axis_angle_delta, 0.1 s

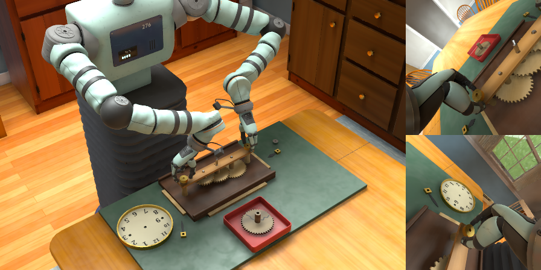R 414 -60 103, 0 1 -100, -29 -96 -1, 18, tips 13 18 104, 13 61 106, 5 36 62. L 414 197 102, -1 -1 -100, -99 13 0, 18, tips 13 -18 104, 13 -62 106, 5 -36 62. Base. Camera 1453 -682 1264, -64 43 -63, 58 81 -3

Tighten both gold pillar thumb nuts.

right position: -0.1 0.0 0.0; rotation: 0.00 0.00 1.00 25.0; thumb: -0.1 0.0 0.0; index: 0.0 0.0 0.0; middle: 0.0 0.0 0.0
left position: 0.1 -0.1 0.0; rotation: 0.03 0.00 1.00 26.0; thumb: 0.0 0.0 0.0; index: 0.0 0.0 0.0; middle: 0.0 0.0 0.0
base: 0.0 0.0 0.0
